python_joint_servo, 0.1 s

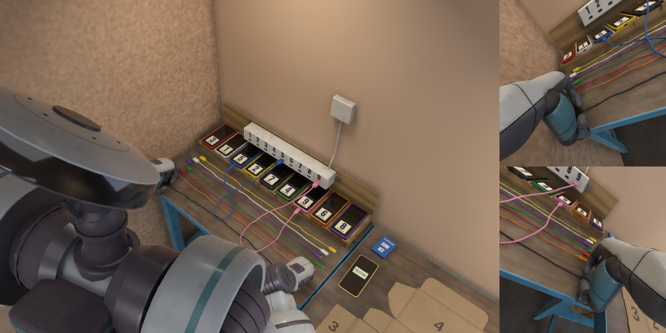R joints -6 31 -23 131 -14 -82 59, 413 -225 -1, 5 -3 -100, 91 -41 5, 5, tips 24 40 133, 27 77 135, 9 55 93. L joints 9 20 6 107 27 -67 -8, 600 352 -2, 5 -1 -100, -99 14 -5, 9, tips 25 -38 132, 26 -79 135, 9 -55 93. Torso joints 555. Base. Camera -198 -361 1177, 62 29 -72, 41 -91 -1
right.servo_j([-0.108, 0.534, -0.395, 2.288, -0.248, -1.424, 1.037])
right.gripper.move(0.005)
right.move_thumb(0.024, 0.040, 0.133)
right.move_index(0.027, 0.077, 0.135)
right.move_middle(0.009, 0.055, 0.093)
left.servo_j([0.161, 0.356, 0.103, 1.859, 0.468, -1.168, -0.140])
left.gripper.move(0.009)
left.move_thumb(0.025, -0.038, 0.132)
left.move_index(0.026, -0.079, 0.135)
left.move_middle(0.009, -0.055, 0.093)
torso.move(0.555)
base.move(0.000, 0.000, 0.000)

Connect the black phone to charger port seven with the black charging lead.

right.servo_j([-0.108, 0.534, -0.395, 2.287, -0.249, -1.421, 1.037])
right.gripper.move(0.007)
right.move_thumb(0.024, 0.039, 0.133)
right.move_index(0.026, 0.078, 0.135)
right.move_middle(0.008, 0.055, 0.093)
left.servo_j([0.162, 0.356, 0.103, 1.858, 0.468, -1.165, -0.141])
left.move_thumb(0.024, -0.037, 0.134)
